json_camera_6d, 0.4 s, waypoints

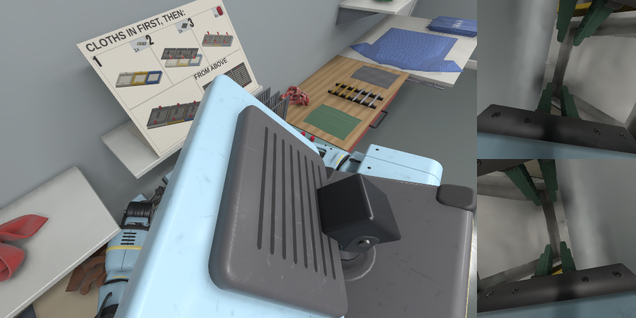R -296 139 910, -55 38 75, -63 -77 -7, 16. L -361 195 868, -25 12 96, 63 78 6, 16. Base. Camera 821, -9 -64 -76
{"right": {"position": [-0.296, 0.139, 0.910], "rotation": [-0.552, 0.509, -0.661, -0.631, -0.773, -0.069], "gripper": 0.016}, "left": {"position": [-0.361, 0.195, 0.868], "rotation": [0.737, -0.620, 0.270, 0.629, 0.775, 0.065], "gripper": 0.016}, "base": [0.000, 0.000, 0.000]}

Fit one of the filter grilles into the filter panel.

{"right": {"position": [-0.270, 0.153, 0.888], "rotation": [-0.552, 0.509, -0.660, -0.629, -0.774, -0.070], "gripper": 0.016}, "left": {"position": [-0.336, 0.209, 0.845], "rotation": [0.737, -0.621, 0.268, 0.628, 0.775, 0.070], "gripper": 0.016}, "base": [0.000, 0.000, 0.000]}
